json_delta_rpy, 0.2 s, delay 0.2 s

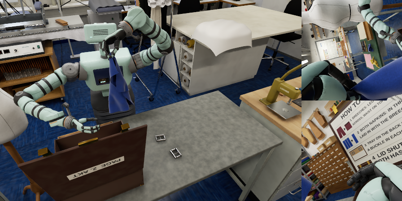R 535 -106 285, -12 98 -13, 99 12 0, 41, tips 12 13 104, 18 66 106, 3 67 105. L 531 8 612, 75 -25 -61, 30 95 -1, 0, tips 13 -38 103, 18 -43 106, 4 -38 103. Base. Camera 1261 -24 935, -77 20 -61, 27 96 -2

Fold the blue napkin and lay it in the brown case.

{}
